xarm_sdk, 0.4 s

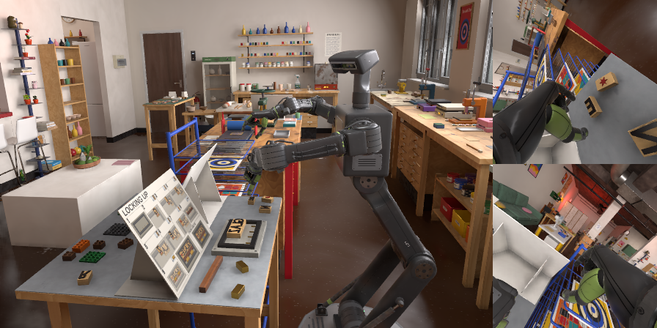R 471 -228 318, 50 7 -86, 86 5 51, 37, tips 15 11 124, 15 82 126, 6 44 74, -10 40 66, -22 40 59. L 469 -127 75, 36 -6 -93, 8 100 -3, 43, tips 15 -7 124, 15 -86 125, 7 -43 74, -10 -40 66, -21 -39 59. Base. Camera 333 1561 657, 9 -96 -26, -100 -8 -2
right.set_servo_cartesian([471.3, -228.0, 318.4, 149.6, -1.9, 94.6])
right.set_gripper_position(324)
right.move_thumb(14.8, 11.4, 124.4)
right.move_index(14.7, 82.3, 125.6)
right.move_middle(6.4, 43.7, 73.9)
right.move_ring(-10.1, 40.0, 66.2)
right.move_little(-21.6, 39.5, 59.2)
left.set_servo_cartesian([468.9, -126.8, 74.9, -178.1, 21.6, 176.1])
left.set_gripper_position(376)
left.move_thumb(15.1, -7.1, 124.1)
left.move_index(15.5, -86.1, 125.3)
left.move_middle(6.5, -43.2, 74.3)
left.move_ring(-9.9, -39.9, 65.9)
left.move_little(-21.2, -39.0, 59.4)
base.move(0.0, 0.0, 0.0)

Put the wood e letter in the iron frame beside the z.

right.set_servo_cartesian([471.2, -228.1, 318.4, 149.6, -1.8, 94.6])
right.set_gripper_position(326)
right.move_thumb(14.8, 11.9, 124.4)
right.move_index(15.0, 83.1, 125.5)
right.move_middle(6.4, 43.7, 74.0)
right.move_little(-21.0, 39.7, 58.7)
left.set_servo_cartesian([466.1, -144.8, 47.2, -178.1, 21.5, 176.2])
left.set_gripper_position(373)
left.move_thumb(15.0, -7.2, 124.1)
left.move_index(15.5, -86.3, 125.3)
left.move_middle(6.6, -43.2, 74.4)
left.move_ring(-9.9, -39.9, 66.0)
left.move_little(-21.2, -39.6, 58.7)
